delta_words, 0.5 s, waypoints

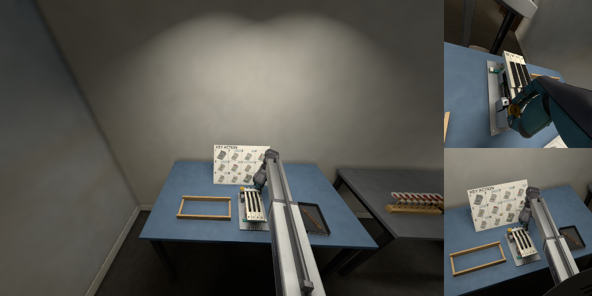R 255 758 661, 6 100 5, -69 8 -72, 20, tips 15 29 121, 24 64 123, 6 63 122, -9 31 75, -18 31 67. Base. Camera 872, 0 56 83, 100 0 0

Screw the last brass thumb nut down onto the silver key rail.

R right 0 cw 32 close 15t503518494i498489498m499492497r500498493l502499492
